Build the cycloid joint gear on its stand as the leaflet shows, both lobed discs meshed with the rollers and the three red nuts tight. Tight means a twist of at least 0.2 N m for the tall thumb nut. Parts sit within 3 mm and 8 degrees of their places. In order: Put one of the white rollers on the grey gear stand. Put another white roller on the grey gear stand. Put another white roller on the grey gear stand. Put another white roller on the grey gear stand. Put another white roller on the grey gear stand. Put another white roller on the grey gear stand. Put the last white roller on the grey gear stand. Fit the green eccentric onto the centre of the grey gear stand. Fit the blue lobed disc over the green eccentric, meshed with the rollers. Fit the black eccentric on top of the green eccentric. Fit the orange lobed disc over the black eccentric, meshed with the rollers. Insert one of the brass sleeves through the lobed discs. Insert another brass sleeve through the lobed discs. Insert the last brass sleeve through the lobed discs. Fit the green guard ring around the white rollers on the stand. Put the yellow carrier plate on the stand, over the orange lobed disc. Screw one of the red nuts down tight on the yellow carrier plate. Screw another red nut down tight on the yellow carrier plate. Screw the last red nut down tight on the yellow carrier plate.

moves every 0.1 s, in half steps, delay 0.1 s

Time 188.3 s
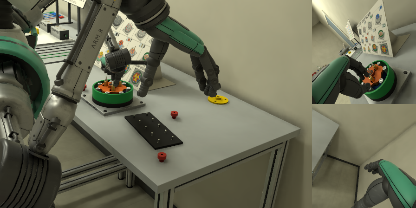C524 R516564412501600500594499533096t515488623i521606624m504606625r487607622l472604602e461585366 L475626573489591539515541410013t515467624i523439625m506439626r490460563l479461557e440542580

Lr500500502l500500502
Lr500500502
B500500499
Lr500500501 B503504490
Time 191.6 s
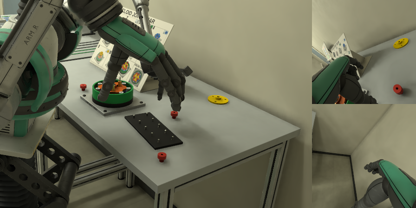C524 R501565400501600500600499502096t515488623i521606624m504606625r487607622l472604602e434585374 L521629571503593537476536410049t515498624i515411623m506456574r490460566l478461559e480543589

L590530571483536509500t500491488i501511484e468546590
L591532573483538509500t501490484i501510487e465570597
L591532573483538507500t501490488i502509494e458578594
L591530575483536505500i501503499e460578577
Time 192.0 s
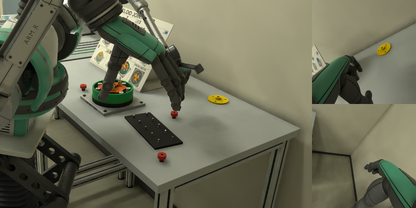C524 R501565400501600500600499502096t515488623i521606624m504606625r487607622l472604602e434585374 L539635585504597524452523415030t516485609i516425608m506456574r490460566l478461559e473554607

L593530574483536505500t500496498i500504500e463576563
L593530574485538506500t501495499i500502500e473572547
L593530574485538506500t500498499i500503499e480570529
L593532572483536507500t500499500i500501500e498556512
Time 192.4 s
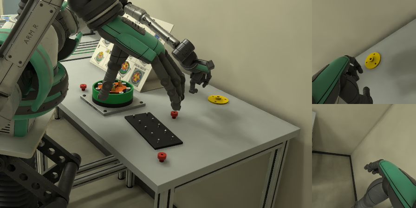C524 R501565400501600500600499502096t515488623i521606624m504606625r487607622l472604602e435585374 L557642600503599512431510428022t517479606i517429608m506456574r490460566l478461559e468569616

L591530573483534505500i500502500
L583530566485534505500t501496499i501505498m500500498r500500498l501499498
L565520550488526502500t500499500i500499500m499500500r500500501l501500500
L534508525t500499500m500500501r500500501
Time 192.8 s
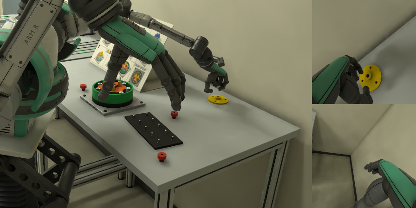C524 R501565400501600500600499502096t515488623i521606624m504606625r487607622l472604602e434585374 L573647613499600501417499444019t517477606i517432606m506456573r490460565l479461558e473575614

L509500507497504496500m500500501r500500501l500500501
hold
hold
L499518496
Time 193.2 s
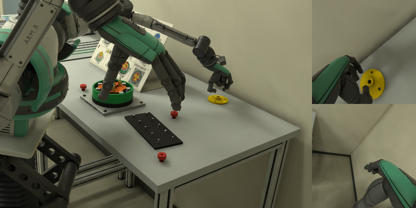C524 R501564400501600500600499502096t515488623i521606624m504606625r487607622l472604602e434585374 L574647613500600500416500446021t516478606i517428608m506456574r490460566l479461559e473576614

L499536496500502500500
L499540496
L500528498
L500516498
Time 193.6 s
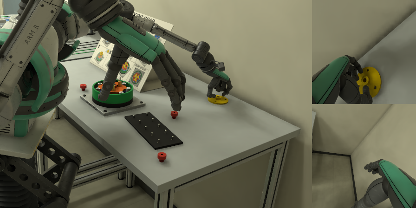C524 R501565400501600500600499502096t515488623i521606624m504606625r487607622l472604602e434585374 L575654613500600500415500447021t516478606i517428608m506456574r490460566l479461559e474578613

hold
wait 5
L502498500
hold
L500500500
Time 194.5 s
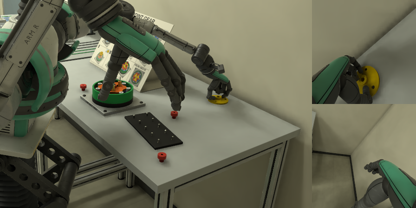C524 R501564400501600500600499502096t515488623i521606624m504606625r487607622l472604602e434585374 L575655613500600500415500447021t516478606i517428608m506456574r490460566l479461559e474579613

hold
hold
L498500500
L496500503
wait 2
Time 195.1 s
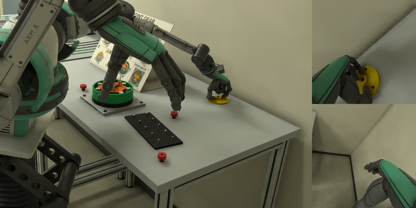C524 R501565400501600500600499502096t515488623i521606624m504606625r487607622l472604602e434585374 L574655613500600500415500447021t516478606i517428608m506456574r490460566l479461559e474579613

hold
Lt501495500i501505500
hold
Li501505500
Li500505500
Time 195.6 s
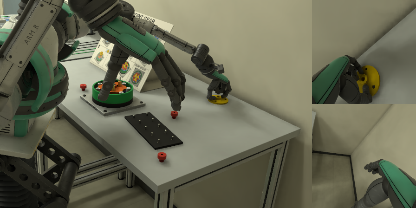C524 R501565400501600500600499502096t515488623i521606624m504606625r487607622l472604602e434585374 L574655613500600500415500447014t517474606i518433608m506456574r490460566l479461559e474579613

Lt500499500i500505500
Lt500498500i500505500
Lt500501499i500501499
Lt500498498i500503498m500500499r500500498l500500499
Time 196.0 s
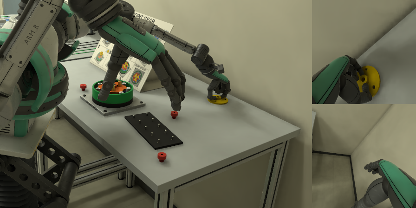C524 R501565400501600500600499502096t515488623i521606624m504606625r487607622l472604602e434585374 L574655613500600500415500447012t517473607i518437608m506457574r490460566l479461559e474579613

Lt500494498i501506497m500500497r500500497l500500497
Lr500500497l501500497
Lt501493498i501508497m500500497r500500497
Lt501493498m500500497r500500497l501499498
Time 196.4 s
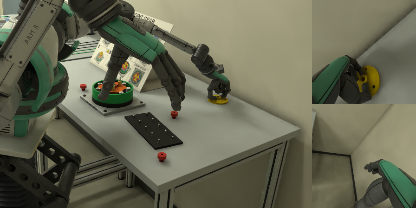C524 R501565400501600500600499502096t515488623i521606624m504606625r487607622l472604602e434585374 L574655613500600500415500447010t517471606i518437607m506457571r490460563l479461557e474579613

Lm500500497r500500497l500500498
Lt500493497m500500497r500500497l500500498
L500488500i502509496m500500497r500499497l500500498
L500468500e494482503
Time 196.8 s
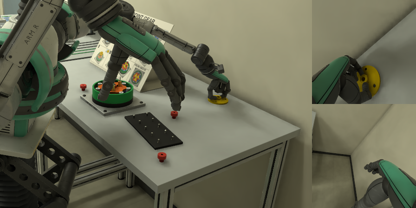C524 R501565400501600500600499502096t515488623i521606624m504606625r487607622l472604602e434585374 L574655613500600500415500447009t518471606i518437608m506456567r490460559l479460554e473579613

L498440500m500500497r500499498l500499498e489474508
L494414501e480468513
L488398500e474466516
L480392499500500500500m500499498r500499499l500499499e469464519
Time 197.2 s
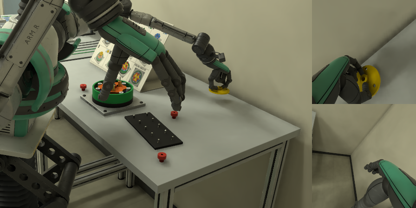C524 R501565400501600500600499502096t515488623i521606624m504606625r487607622l472604602e434585374 L573639613501600500415500447009t518471606i518437608m506456564r490459557l478459552e470573616

L467392499
L453400499
L443404499m500499500r499499499
L433410501
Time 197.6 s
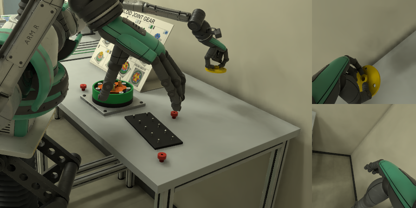C524 R501565400501600500600499502096t515488623i521606624m504606625r487607622l472604602e434585374 L565619612501600500415501447010t518470606i518437608m506455563r490458557l478459551e460568621

L425416500
L423416500
L423418498
L423418498
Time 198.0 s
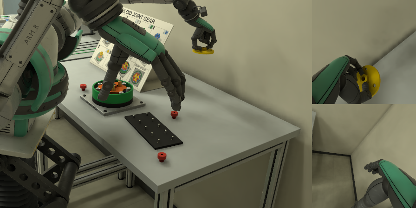C524 R501564400501600500600499502096t515488623i521606624m504606625r487607622l472604602e434585374 L550602612501600500415501447010t518470606i518437608m506455563r490457556l478458551e448568626

L425418498
L427420500
L443438499
L470468501
